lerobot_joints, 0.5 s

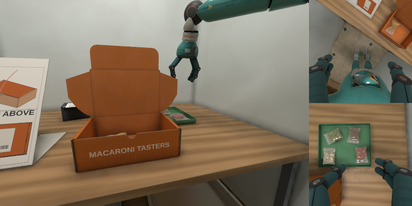R joints 90 109 -64 98 -86 78 -48, 486 -539 207, 27 -16 -95, -47 -88 2, 68, tips 0 -43 145, 12 42 147, -12 42 146. L joints 128 46 -48 103 -59 116 8, 350 41 370, 0 0 -100, 0 -100 0, 126, tips 0 75 145, 12 -74 147, -12 -74 147. Torso joints 419. Base. Head -44 11. Camera 169 -64 206, 71 -68 -20, -69 -72 0
{"right_j1.pos": 90.2, "right_j2.pos": 109.1, "right_j3.pos": -64.3, "right_j4.pos": 98.0, "right_j5.pos": -86.1, "right_j6.pos": 78.4, "right_j7.pos": -47.5, "right_grip.pos": 54, "right_thumb_x.pos": 0.0, "right_thumb_y.pos": -43.0, "right_thumb_z.pos": 145.4, "right_index_x.pos": 11.5, "right_index_y.pos": 42.0, "right_index_z.pos": 146.8, "right_middle_x.pos": -11.5, "right_middle_y.pos": 41.9, "right_middle_z.pos": 146.3, "left_j1.pos": 127.9, "left_j2.pos": 45.9, "left_j3.pos": -48.3, "left_j4.pos": 103.2, "left_j5.pos": -59.2, "left_j6.pos": 115.6, "left_j7.pos": 8.1, "left_grip.pos": 100, "left_thumb_x.pos": 0.0, "left_thumb_y.pos": 75.1, "left_thumb_z.pos": 145.4, "left_index_x.pos": 11.5, "left_index_y.pos": -74.1, "left_index_z.pos": 146.5, "left_middle_x.pos": -11.5, "left_middle_y.pos": -74.1, "left_middle_z.pos": 146.5, "t1.pos": 419.4, "forward.pos": 0.0, "left.pos": 0.0, "turn_left.pos": 0.0, "pan.pos": -43.6, "tilt.pos": 11.3}

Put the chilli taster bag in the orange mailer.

{"right_j1.pos": 90.3, "right_j2.pos": 103.5, "right_j3.pos": -76.6, "right_j4.pos": 91.6, "right_j5.pos": -89.6, "right_j6.pos": 65.6, "right_j7.pos": -49.2, "right_grip.pos": 54, "right_thumb_x.pos": 0.0, "right_thumb_y.pos": -43.1, "right_thumb_z.pos": 145.4, "right_index_x.pos": 11.5, "right_index_y.pos": 42.1, "right_index_z.pos": 146.5, "right_middle_x.pos": -11.5, "right_middle_y.pos": 42.3, "right_middle_z.pos": 146.3, "left_j1.pos": 128.2, "left_j2.pos": 45.9, "left_j3.pos": -48.2, "left_j4.pos": 103.1, "left_j5.pos": -59.1, "left_j6.pos": 115.7, "left_j7.pos": 8.2, "left_grip.pos": 100, "left_thumb_x.pos": 0.0, "left_thumb_y.pos": 75.1, "left_thumb_z.pos": 145.4, "left_index_x.pos": 11.5, "left_index_y.pos": -74.0, "left_index_z.pos": 146.5, "left_middle_x.pos": -11.5, "left_middle_y.pos": -74.1, "left_middle_z.pos": 146.5, "t1.pos": 418.4, "forward.pos": 0.0, "left.pos": 0.0, "turn_left.pos": 0.0, "pan.pos": -43.5, "tilt.pos": 11.3}
